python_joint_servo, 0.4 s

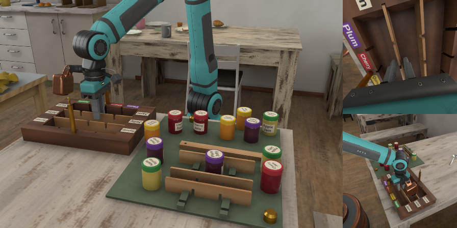R joints 14 5 111 0 64 65, 655 -150 42, 0 0 -100, 98 18 0, 20. Camera 1388 472 467, -82 -40 -42, -44 90 -1
arm.servo_j([0.247, 0.089, 1.936, -0.001, 1.116, 1.139])
arm.gripper.move(0.020)

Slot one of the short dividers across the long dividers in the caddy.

arm.servo_j([0.245, 0.079, 1.917, -0.001, 1.145, 1.141])
